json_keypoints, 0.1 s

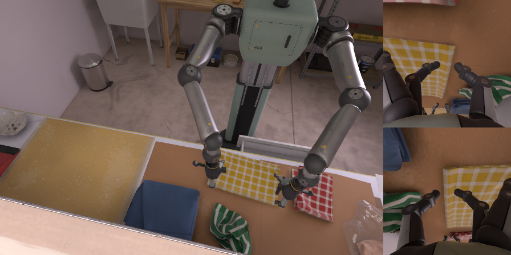R 635 -146 918, 0 14 -99, -100 5 1, 28, tips 0 -24 145, 23 103 129, 0 22 147, -23 103 129. L 657 149 918, -1 -21 -98, 100 -5 1, 28, tips 0 24 145, 23 -103 129, 0 -22 147, -23 -102 129. Base. Camera 1144 -155 1979, -60 -12 -79, -21 98 1
{"right": {"points": [634.9, -162.8, 1037.1, 659.2, -147.7, 918.1, 610.9, -145.2, 918.4], "thumb": [0.0, -24.0, 144.7], "index": [23.0, 102.7, 129.1], "middle": [0.0, 22.1, 146.7], "ring": [-23.0, 102.7, 129.0]}, "left": {"points": [657.1, 173.9, 1035.1, 680.5, 147.7, 917.9, 632.5, 150.2, 917.6], "thumb": [0.0, 23.6, 144.7], "index": [23.0, -102.6, 129.1], "middle": [0.0, -22.2, 146.7], "ring": [-23.0, -102.5, 129.2]}, "base": [0.0, 0.0, 0.000]}

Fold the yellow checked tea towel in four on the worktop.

{"right": {"points": [623.0, -169.3, 1022.6, 648.0, -155.0, 903.6, 599.8, -151.1, 903.7], "thumb": [0.0, -23.9, 144.7], "index": [23.0, 102.5, 129.6], "middle": [0.0, 22.0, 146.8], "ring": [-23.0, 102.2, 129.5]}, "left": {"points": [654.0, 172.8, 1019.9, 676.5, 146.0, 902.7, 628.7, 149.8, 902.5], "thumb": [0.0, 23.9, 144.8], "index": [23.0, -103.0, 129.4], "middle": [0.0, -22.5, 146.8], "ring": [-23.0, -102.8, 128.9]}, "base": [0.2, 0.0, 0.000]}
